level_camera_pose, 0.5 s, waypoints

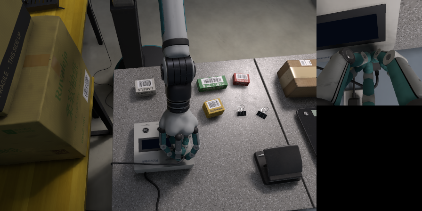R 52 598 158, 5 81 -58, 52 -52 -68, 14, tips 0 -8 144, 10 0 146, 16 20 149, -8 7 150, -13 -3 145. Camera 683, -1 88 47, 100 1 0
R513650289505581442552448432014t500500500i500500500m500500500r500500500l500500500

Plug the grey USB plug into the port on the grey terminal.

R513651290504582443552449431000t500501500i495500497m491490495r512496494l503503499
